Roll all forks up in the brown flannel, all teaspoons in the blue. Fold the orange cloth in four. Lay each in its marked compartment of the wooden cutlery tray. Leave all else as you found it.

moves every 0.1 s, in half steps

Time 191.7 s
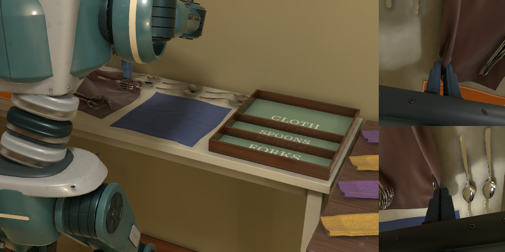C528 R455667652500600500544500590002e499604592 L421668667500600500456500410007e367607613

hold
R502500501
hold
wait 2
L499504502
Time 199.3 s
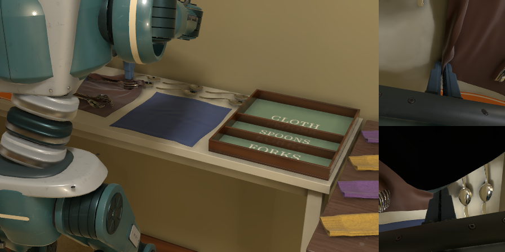C528 R456669654500600500544500590002e497605592 L420676671500600500456500410005e373609613

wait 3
L500500500500500500506
hold
hold
L497500501
L495500502
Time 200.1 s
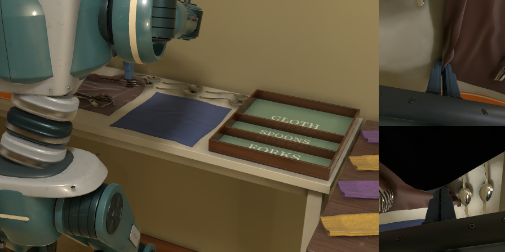C528 R456669654500600500544500590002e497605592 L419676671500600500456500410005e373609613

L492500503
L488500504
L483500504
L481500503
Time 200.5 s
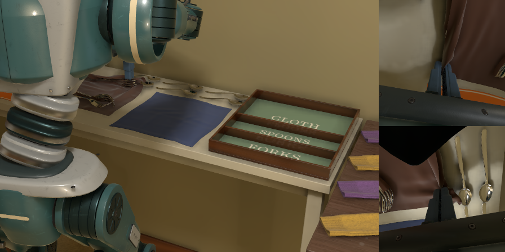C528 R456669654500600500544500590002e497605592 L417676672500600500456500410005e371609613

L481500505
L478502506
L478502506
L478502506
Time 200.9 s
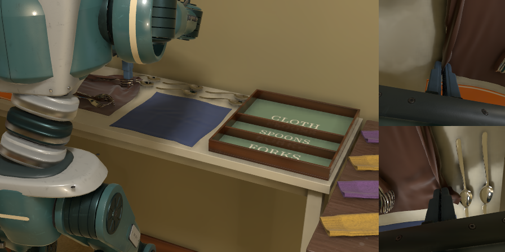C528 R455669654499600501543500590002e497605592 L415676672501600500456500410005e369609613

L478504506
L481504505
hold
hold
